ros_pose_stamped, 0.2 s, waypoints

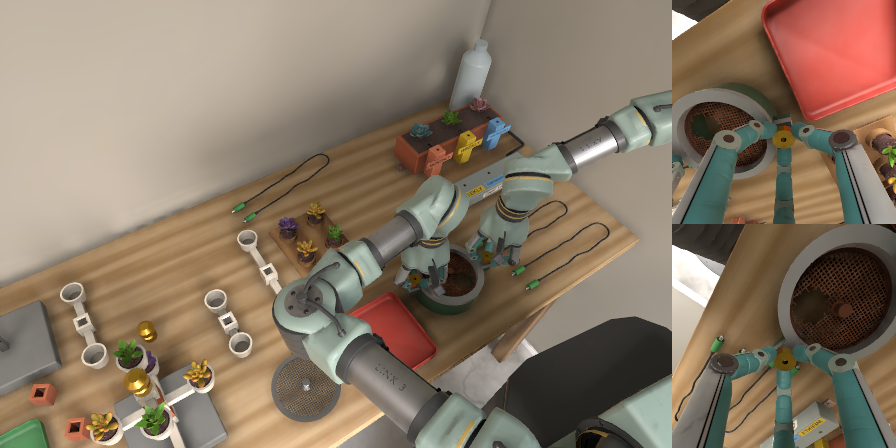R 461 -82 77, 0 0 -100, 96 27 0, 20, tips 0 -18 146, 17 10 147, -15 8 146. L 471 88 77, 0 0 -100, -23 97 0, 21, tips 0 18 146, 16 -9 147, -17 -10 147. Base. Camera 94 461 918, 54 -27 -80, -41 -91 3
right_pose: {position: {x: 0.4608, y: -0.0824, z: 0.0773}, orientation: {x: 0.604, y: 0.797, z: 0.000, w: 0.000}}
right_gripper: {position: 0.0202}
right_thumb: {thumb_x: 0.0000, thumb_y: -0.0179, thumb_z: 0.1462}
right_index: {index_x: 0.0169, index_y: 0.0100, index_z: 0.1467}
right_middle: {middle_x: -0.0145, middle_y: 0.0083, middle_z: 0.1462}
left_pose: {position: {x: 0.4706, y: 0.0877, z: 0.0771}, orientation: {x: -0.114, y: 0.993, z: 0.000, w: 0.000}}
left_gripper: {position: 0.0207}
left_thumb: {thumb_x: 0.0000, thumb_y: 0.0175, thumb_z: 0.1465}
left_index: {index_x: 0.0155, index_y: -0.0091, index_z: 0.1467}
left_middle: {middle_x: -0.0171, middle_y: -0.0096, middle_z: 0.1468}
base: {forward: 0.0000, left: 0.0000, turn_left: 0.000}

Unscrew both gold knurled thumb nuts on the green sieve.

right_pose: {position: {x: 0.4603, y: -0.0812, z: 0.0771}, orientation: {x: 0.667, y: 0.745, z: 0.000, w: 0.000}}
right_gripper: {position: 0.0229}
right_thumb: {thumb_x: 0.0000, thumb_y: -0.0200, thumb_z: 0.1462}
right_index: {index_x: 0.0189, index_y: 0.0110, index_z: 0.1467}
right_middle: {middle_x: -0.0166, middle_y: 0.0093, middle_z: 0.1462}
left_pose: {position: {x: 0.4704, y: 0.0878, z: 0.0775}, orientation: {x: -0.031, y: 1.000, z: 0.000, w: 0.000}}
left_gripper: {position: 0.0233}
left_thumb: {thumb_x: 0.0000, thumb_y: 0.0195, thumb_z: 0.1465}
left_index: {index_x: 0.0175, index_y: -0.0101, index_z: 0.1467}
left_middle: {middle_x: -0.0191, middle_y: -0.0106, middle_z: 0.1468}
